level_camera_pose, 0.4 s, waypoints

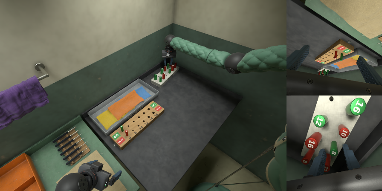R 183 774 1087, 0 100 -1, -100 0 1, 39. L -181 668 209, 22 82 53, -93 0 37, 110. Base. Camera 854, -3 73 68, 100 4 0
R546694522500600499400500501039 L455667302522582553407500537110 B500500500

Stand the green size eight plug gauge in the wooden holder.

R546698522500600500400500502039
